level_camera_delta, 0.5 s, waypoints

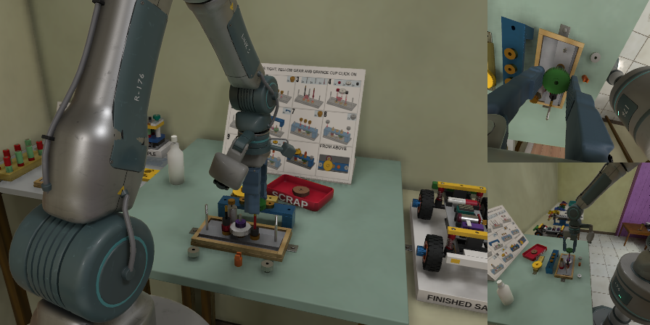R 20 466 818, 0 100 -2, -29 -2 -96, 42. Base. Camera 579, 0 40 91, 100 0 0

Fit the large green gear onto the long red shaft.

R500504500500500500494 B500500500
